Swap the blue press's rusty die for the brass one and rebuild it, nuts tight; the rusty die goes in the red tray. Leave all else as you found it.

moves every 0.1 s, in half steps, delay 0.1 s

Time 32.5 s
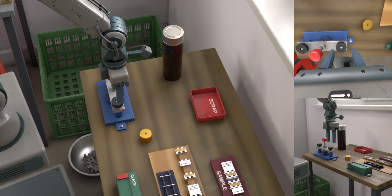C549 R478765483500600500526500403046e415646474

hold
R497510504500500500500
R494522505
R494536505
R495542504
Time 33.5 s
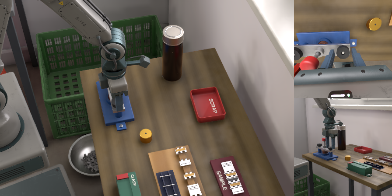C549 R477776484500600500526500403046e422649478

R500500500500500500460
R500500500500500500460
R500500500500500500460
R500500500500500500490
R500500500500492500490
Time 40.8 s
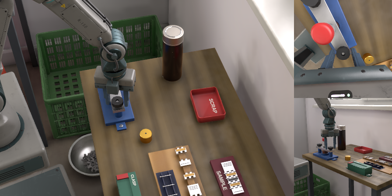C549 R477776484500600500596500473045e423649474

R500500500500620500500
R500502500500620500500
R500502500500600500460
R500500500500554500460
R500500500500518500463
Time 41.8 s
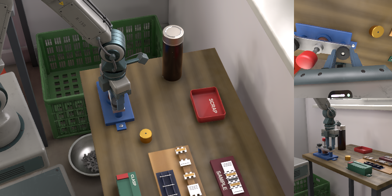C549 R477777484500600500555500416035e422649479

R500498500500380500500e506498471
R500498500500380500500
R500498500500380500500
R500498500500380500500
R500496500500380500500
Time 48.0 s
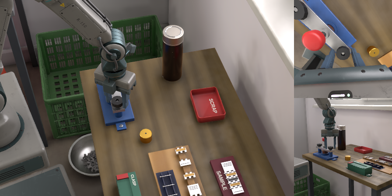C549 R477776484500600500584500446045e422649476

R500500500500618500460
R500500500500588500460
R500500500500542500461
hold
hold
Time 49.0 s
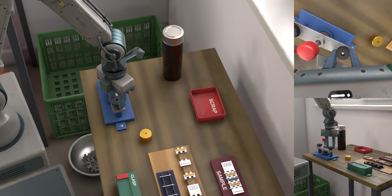C549 R477776484500600500576500435034e422649478

R500500500500380500500e505498473
R500498500500380500500
R500498500500380500500
R500498500499380498500
R500498500502380499500
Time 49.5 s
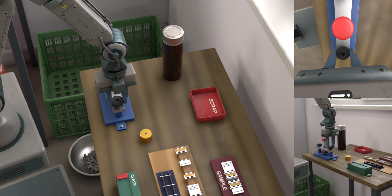C549 R477776484500600500592501540034e423648472

R500498500502380499500
R500498500502378499500
R500498500502380499500
R500498500502380499500
R500498500502380499500
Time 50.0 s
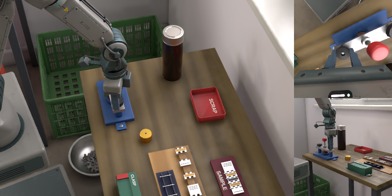C549 R477776484500600499504501600034e424649467

R500498500500380500500e506500471
R500498500500380500500
R500498500501380502500
R500498500501380502500
R500496500501380502500
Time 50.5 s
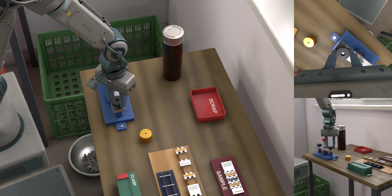C549 R477776484500600500412500547034e426649461

R500496500501380502500
R500496500500380500500
R500496500500380500500
R499496498500380500500
R499496498500380500500
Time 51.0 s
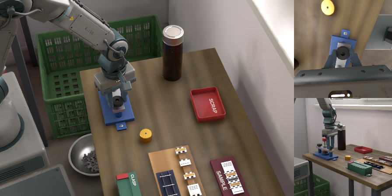C549 R477776484500600500419500441034e428650454

R499496498498380501500e513512456
R499496498498380501500
R499496498498380501500
R499496498498410501500
R500496500498458501500
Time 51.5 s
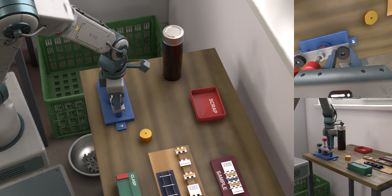C549 R477776484500600500515500401034e432654442

hold
hold
R500500500500500500500
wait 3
R500500500500500500511
hold
hold
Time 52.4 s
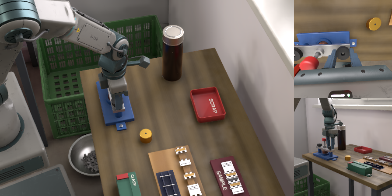C549 R477776484500600501525501403042e433655440

hold
R500500500500506500500
R499498498498546501500
R499496498498592501500
R500496500500614500500
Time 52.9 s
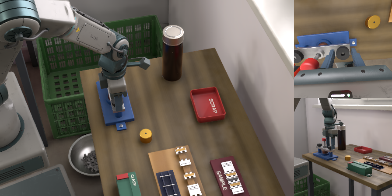C549 R477776484500600500511500401045e432654442

R500498500500620500500
R500500500500620500500
R501500502500620500500
R500500500500620500500
R500500500500620500500
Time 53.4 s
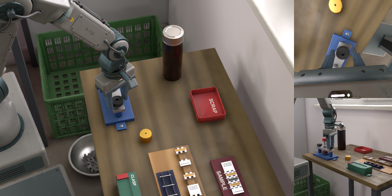C549 R477775484500600500417500445045e428650453

R500500500500620500500
R500500500498620501500
R500500500498620501500
R500500500500620500500
R499500498500620500500
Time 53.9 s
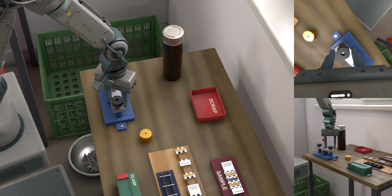C549 R477775484500600500414500551045e426649461

R499500498500618500500
R501500502500618500500
R498500501500620500500
R500500500500620500500
R500500500500620500500
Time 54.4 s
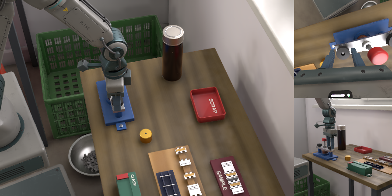C549 R477776484500600500508500600045e424648467

R500500500500620500500e497500512
R500500500500620500500
R500502500500620500500
R501502502500620500500
R500500500500620500500
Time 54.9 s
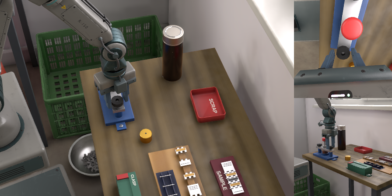C549 R477776484500600500593500537045e423648471

R500500500500620500500
R500500500500620500500
R500500500500620500500
R500500500500620500500
R498500501500614500460
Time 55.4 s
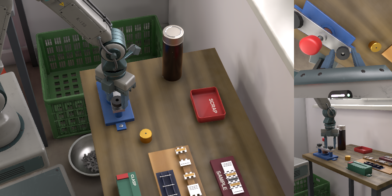C549 R477776484500600500573500432045e422648477

R500500500500576500460
R499500498500530500464
hold
R498500501498494501500
R498500501498454501500
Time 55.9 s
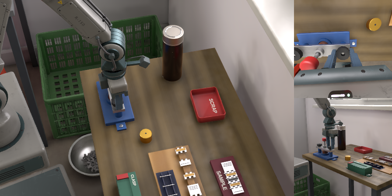C549 R477776484500600500525500403034e421649480

R498500501500408500500
R498500501500384500500
R499500498500378500500e506498471
R499500498500376500500
R499500498500378500500
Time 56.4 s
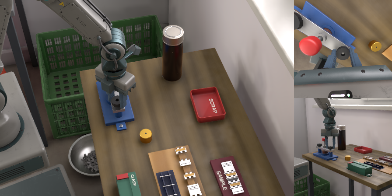C549 R477776484500600500586500449034e422648476

R499500498500378500500
R500498500500380500500
R500498500500380500500
R500498500500380500500
R500498500500380500500
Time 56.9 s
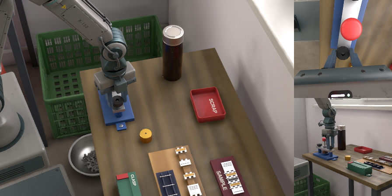C549 R477776484500600500583500556034e423648471

R500498500500380500500
R500498500500380500500
R500498500500380500500
R500498500500380500500e507500472
R500498500500378500500
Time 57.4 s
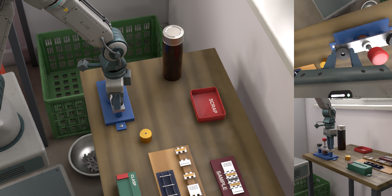C549 R477776484500600500486500599034e424648466

R500498500500378500500
R500498500500380500500
R500498500500380500500
R500498500500380500500
R500496500500380500500
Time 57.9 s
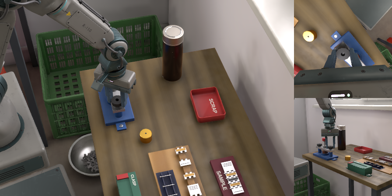C549 R477776484500600500405500530034e426649459

R500496500500380500500
R500496500500380500500
R500496500500380500500
R500496500500380500500e512510459
R500496500500380500500
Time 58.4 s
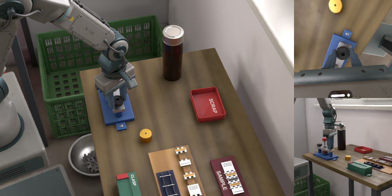C549 R477775484500600500431500428034e428650452

R499496498500380500500
R499496498498386501500
R500498500500426500500
R500500500500470500500
hold
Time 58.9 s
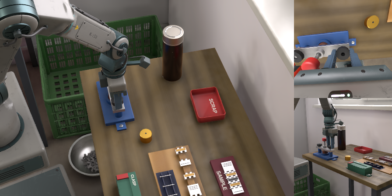C549 R477775484500600500522500402034e432654441

hold
R500488500500502500500
R499474498500506500500
R498468486500524500500
R500472471500550500500
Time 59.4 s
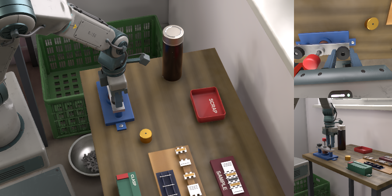C549 R477772484500600500523500403034e430653441

R500482462500576500500
R499494456500596500500
R499504452500604500500
R499510452500606500500
R500516453500606500500
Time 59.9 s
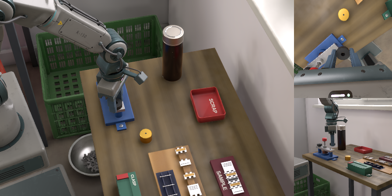C549 R477769474500600500453500412034e421648446

R499522456500606500500
R499526461500606500500
R500530462500606500500
R500536467498606501500
R499540474498606501500
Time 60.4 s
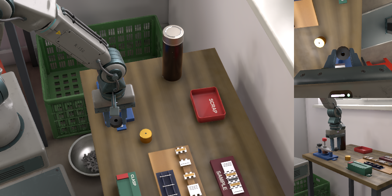C549 R477775462500600500400500491034e422648448

R500544480500606500500
R499546485500602500500
R501548488500584500500
R500546496500560500500
R499538498499532498500
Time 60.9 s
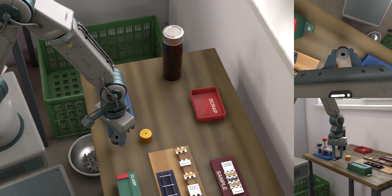C549 R477787457500600500433500574034e433652451

R499526498
R500512500
hold
hold
R500500500
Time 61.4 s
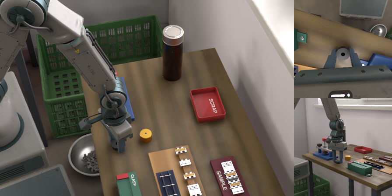C549 R477793456500600500444500583034e438655452

hold
hold
hold
R500500500500500500510
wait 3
R500494500
R500478500
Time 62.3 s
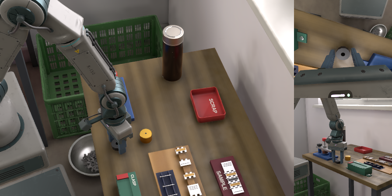C549 R477793456500600500444501583044e437655452

R499454503500510500500
R499426512501534502500
R498412523501560502500
R496418537500584500500
R494430549500598500500
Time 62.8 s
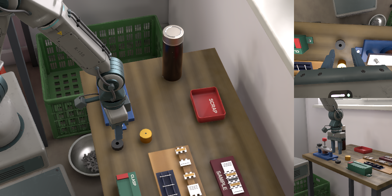C549 R476776460500600500473500596044e424648455

R493440561500602500500
R492448568500604500500
R491458575500604500500
R491466579500604500500
R490472582503604501500
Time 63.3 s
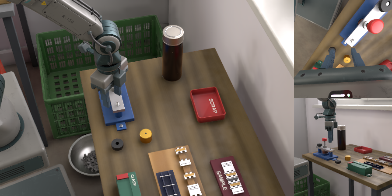C549 R474761478500600499563500577044e411644464

R490478582502604499500
R491484584500604500500
R490488587500604500500
R490494587502606499500
R489500585502604499500
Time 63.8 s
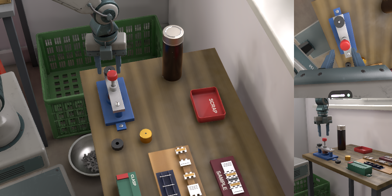C549 R472756501500600499600500492044e409644469

R491508584501600502500
R492516572501586502500
R495520542500556500500
R498522519502532499500e500506533
R498524510502522499500e491506546
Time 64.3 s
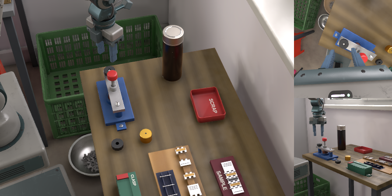C549 R470760518500600499569500428044e414646477

R498528510500518500500e493508545
R500536504500514500500e504510538
R502532499
R500516500499502498500
hold
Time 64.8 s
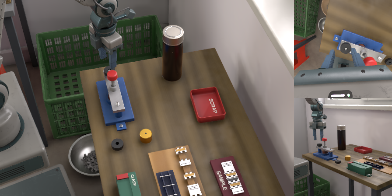C549 R470768519500600500560500420044e414648487

hold
hold
R503508492
R503518488
R503530488501500502500
R503536492e514512524
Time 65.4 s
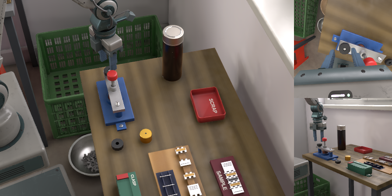C549 R470770518500600500560499420044e415648488

R503532496e509512529
R500524500e506508522
R499512498e503504512
hold
R500500500
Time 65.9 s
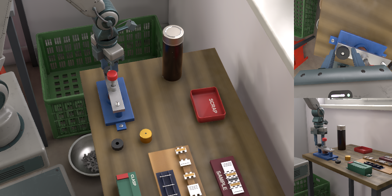C549 R470777517500600500560500420044e418651493

R500500500500500500460
R500500500500500500460
R500500500500500500490
R500500500500500500490
R500500500500494500490
R500500500500454500500
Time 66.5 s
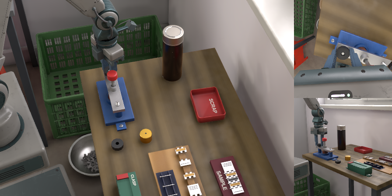C549 R470777517500600500560500420034e418651493

R500500500500410500500
R500500500502392499500
R500500500502388499500
R500500500502388499500
R500500500502388499500
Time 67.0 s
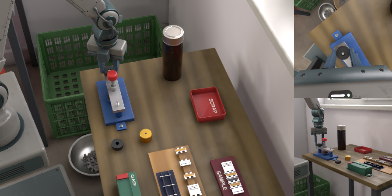C549 R470777517500600500598500482034e420651489

R500500500502388499500
R500500500502388499500
R500500500502388499500
R500500500502388499500
R500500500502388499500
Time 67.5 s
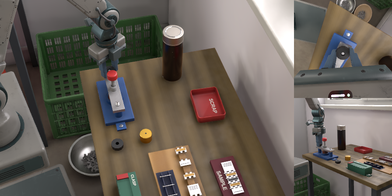C549 R470777517500600499565501576034e423650484

R500500500502388499500e518500472
R500500500502388499500
R500500500500388500500
R499500498501388502500
R499500498501388502500
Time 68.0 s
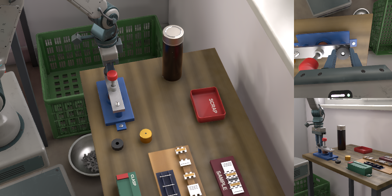C549 R470777517500600499467501594034e428651479

R499500498501388502500
R499500498501388502500
R499500498501388502500
R501500497500388500500
R501498497500388500500
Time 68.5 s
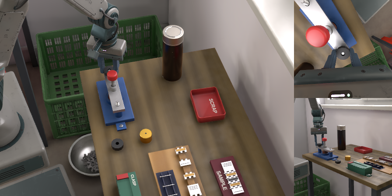C549 R470777517501600500402500519034e432652473

R501498497498388501500
R501498497498388501500e526514466
R501498497498388501500
R501498497498388501500
R501498497498390501500
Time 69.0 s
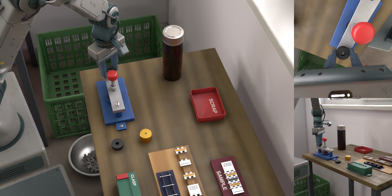C549 R470777517500600500435500424034e437654464

R501498497498388501500
R501498497498388501500
R501498497498388501500
R502498499499396498500
R502498499499434498500
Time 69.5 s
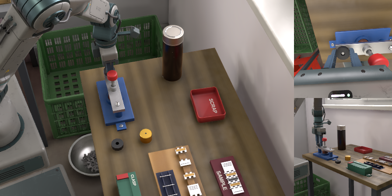C549 R470777517500600500532501405034e445660455

hold
hold
hold
R502498499499500498510
hold
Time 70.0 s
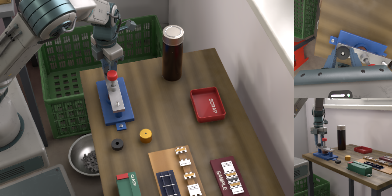C549 R470777517500600500559501419034e448662452

hold
hold
R499502498498528501500
R499502498500576500500
R499500503500608500500
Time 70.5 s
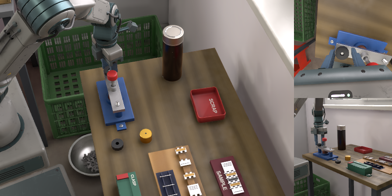C549 R470777516500600500545500411044e447661453

R498498501500618500500
R500500500500620500500
R500500500500620500500
R500500500500620500500
R500498500500620500500
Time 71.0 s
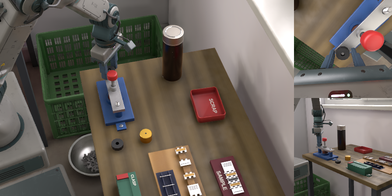C549 R470777517500600500441500419044e438655464

R500500500500620500500
R500500500500620500500e482492524
R500500500500620500500
R500500500500620500500
R498500501500618500500
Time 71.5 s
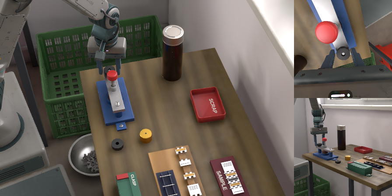C549 R470776517500600500402500518044e432652471

R500500500500618500500
R500498500500620500500
R500500500500620500500
R500500500500620500500
R500500500500620500500
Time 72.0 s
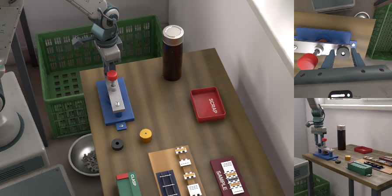C549 R470776517500600500473500596044e427651478

R500500500500620500500
R500500500500620500500
R500500500500620500500
R500500500500620500500
R500500500500620500500
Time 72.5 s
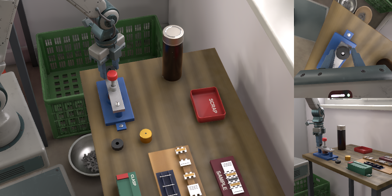C549 R470776517500600500575500566044e423650484

R498500501500620500500
R498500501500620500500
R500500500500620500500e492500515
R500500500500620500500
R500500500500620500500
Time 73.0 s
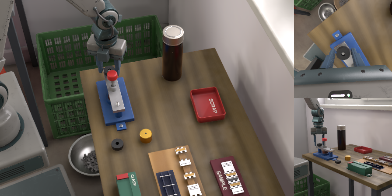C549 R470776517500600500592500462044e420650490

R500500500500592500460
R500500500500544500460
R500500500500512500463
hold
R500500500500472500500
